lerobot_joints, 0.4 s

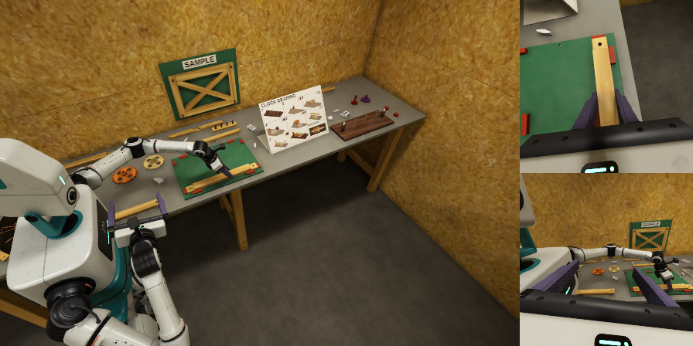R joints 55 41 -21 139 -70 57 10, 270 14 387, -4 99 -16, 98 0 -21, 128. L joints 78 45 -81 74 -113 66 33, 668 322 36, 45 2 -89, 1 -100 -1, 39. Torso joints 380. Base. Camera 435 -634 1063, 27 63 -73, 91 -42 -3
{"right_j1.pos": 55.4, "right_j2.pos": 40.7, "right_j3.pos": -21.4, "right_j4.pos": 138.7, "right_j5.pos": -70.0, "right_j6.pos": 57.2, "right_j7.pos": 10.1, "right_grip.pos": 100, "left_j1.pos": 77.7, "left_j2.pos": 44.8, "left_j3.pos": -80.5, "left_j4.pos": 74.5, "left_j5.pos": -113.5, "left_j6.pos": 65.6, "left_j7.pos": 33.1, "left_grip.pos": 31, "t1.pos": 379.8, "forward.pos": 0.0, "left.pos": 0.0, "turn_left.pos": 0.0}

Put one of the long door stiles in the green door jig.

{"right_j1.pos": 55.4, "right_j2.pos": 40.7, "right_j3.pos": -21.3, "right_j4.pos": 138.7, "right_j5.pos": -70.0, "right_j6.pos": 57.1, "right_j7.pos": 10.1, "right_grip.pos": 100, "left_j1.pos": 77.0, "left_j2.pos": 44.9, "left_j3.pos": -80.7, "left_j4.pos": 74.6, "left_j5.pos": -113.8, "left_j6.pos": 64.9, "left_j7.pos": 33.4, "left_grip.pos": 0, "t1.pos": 379.8, "forward.pos": 0.0, "left.pos": 0.0, "turn_left.pos": 0.0}
